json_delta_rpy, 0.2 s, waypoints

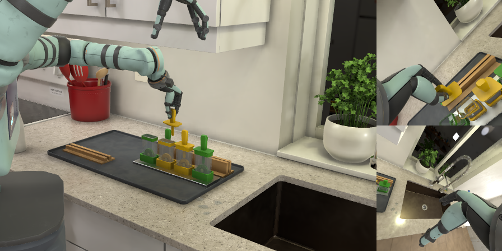R 404 14 463, 0 0 -100, 100 0 0, 81, tips 13 -10 103, 18 89 104, 3 90 105. L 491 417 175, 1 0 -100, -78 -62 -1, 3, tips 12 -25 104, 14 -44 105, 5 -37 55. Base. Camera 174 -921 563, 25 92 -29, 97 -26 2

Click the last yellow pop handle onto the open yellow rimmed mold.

{"right": {"position": {"x": 0.3, "y": 0.1, "z": -0.1}, "rotation": {"roll": 0.0, "pitch": 0.1, "yaw": 0.0}}, "left": {"position": {"x": -17.3, "y": -11.3, "z": -1.8}, "rotation": {"roll": 0.1, "pitch": 0.5, "yaw": -0.5}, "grip": 0.00, "thumb": {"thumb_x": 2.2, "thumb_y": -12.9, "thumb_z": -3.9}, "index": {"index_x": 2.3, "index_y": 12.6, "index_z": -5.7}, "middle": {"middle_x": 0.0, "middle_y": -1.0, "middle_z": -2.0}}, "base": {"forward": -0.1, "left": 0.1, "turn_left": 0.0}}
